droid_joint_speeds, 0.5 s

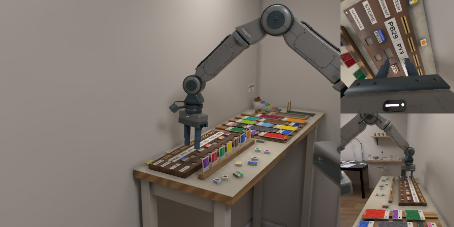R joints 33 44 8 91 -3 44 -59, 574 -254 36, 5 4 -100, 55 -83 0, 44. Torso joints 546. Base. Camera 756 1027 491, -8 -96 -25, -100 9 -2

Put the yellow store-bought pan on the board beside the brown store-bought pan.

[-0.72, 0.24, -0.64, -0.41, 0.43, -0.28, 1.98, 0.60, 0.000, 0.000, 0.000, 0.000]
